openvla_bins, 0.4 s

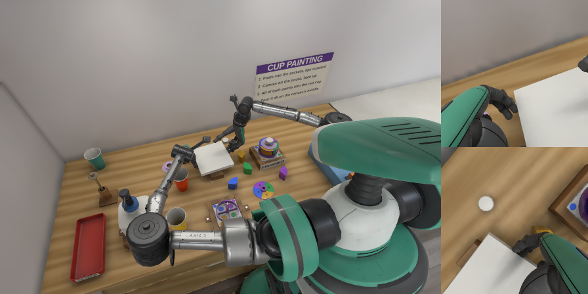R 10 -9 1045, -74 63 25, 57 39 72, 86, tips 15 -3 125, 24 98 125, 6 99 125, -10 40 66, -22 39 60. L -118 64 1038, 27 58 77, 48 61 -63, 48, tips 13 -18 124, 22 -83 125, 6 -79 124, -10 -40 64, -21 -39 57. Base. Camera 848, -3 -69 -72

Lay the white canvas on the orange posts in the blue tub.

136 94 92 129 128 129 190 128 128 128 128 127 128 128 126 128 128 128 128 128 128 128 136 93 92 128 128 128 111 128 128 128 128 129 128 128 130 128 128 128 125 128 127 126 128 128 128
